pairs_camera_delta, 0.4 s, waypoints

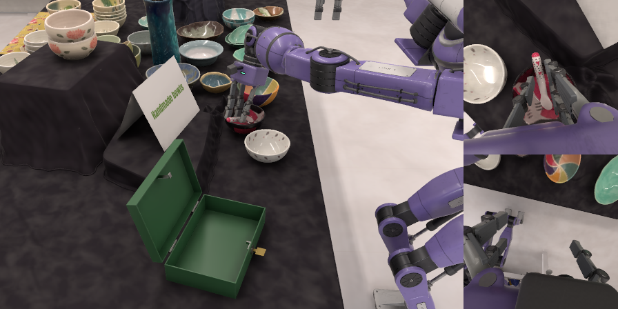R 287 -446 1490, 0 80 60, 3 -60 80, 128. L 22 -129 1538, -25 93 28, -79 -37 50, 28. Camera 890, 0 -80 -60

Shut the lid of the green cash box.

R: position x=+0 y=+0 z=+0 | L: position x=-3 y=-45 z=-39 rotation rx=+0.1 ry=-0.6 rz=+0.0
